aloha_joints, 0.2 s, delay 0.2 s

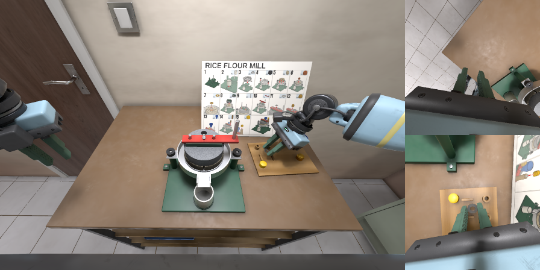R joints 111 55 -97 96 -73 67 -68, 513 -248 44, -2 39 -92, 97 22 7, 23. L joints 146 73 -105 126 -73 97 85, 373 334 202, 0 0 -100, 52 -86 0, 24. Torso joints 428. Base. Head 0 47. Camera 182 0 477, 68 0 -73, 0 -100 0
[2.553, 1.268, -1.828, 2.207, -1.278, 1.701, 1.478, 0.22, 1.940, 0.964, -1.693, 1.683, -1.278, 1.171, -1.179, 0.20, 0.428, 0.000, 0.000, 0.000, 0.000, 0.819]

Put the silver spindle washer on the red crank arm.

[2.576, 1.267, -1.853, 2.207, -1.275, 1.694, 1.477, 0.22, 2.084, 0.983, -1.656, 1.704, -1.195, 1.311, -1.143, 0.18, 0.428, 0.000, 0.000, 0.000, -0.001, 0.816]
